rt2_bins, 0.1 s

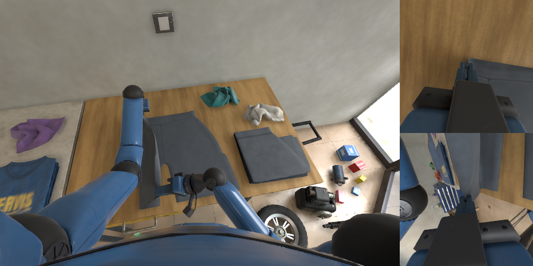R 273 149 932, -5 87 -49, 8 -48 -87, 4. L 684 301 888, 35 19 -92, 18 -98 -13, 7. Base. Head 0 57. Camera 100 0 1599, 54 0 -84, 0 -100 0

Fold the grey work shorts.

0 129 121 130 126 127 126 255 129 121 130 131 126 128 236 128 128 128 128 128
